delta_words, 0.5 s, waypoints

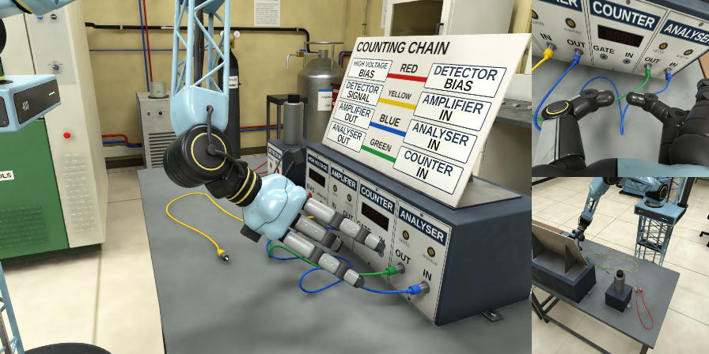R 109 331 599, 76 62 22, 39 -16 -91, 18, tips 0 -22 158, 30 123 158, 0 20 160, -30 123 158. Camera 418, 0 33 94, 100 0 0

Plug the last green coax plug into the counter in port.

R left 73 up 2 away 69 tipaway 1 ccw 22 tipleft 1 close 1t500499500i500502499m500500500r500501499
